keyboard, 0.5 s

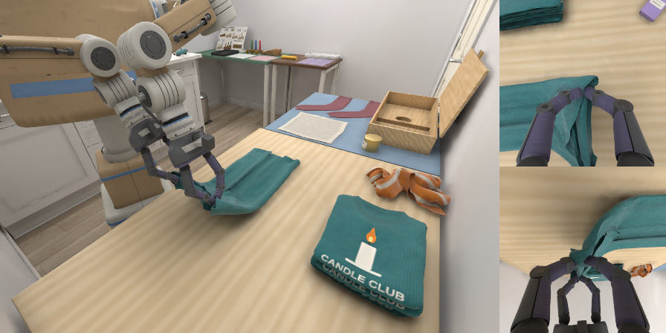R -181 338 452, 50 83 -26, 58 -9 81, 1, tips 0 -10 143, 0 7 143. L -83 338 374, 35 91 -24, -62 4 -78, 0, tips 0 10 145, 0 -7 144. Base. Camera 468, -1 57 82, 100 1 0

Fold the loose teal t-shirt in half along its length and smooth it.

R> d1 r3 w1 i1 x1 L> r3 w1 x1
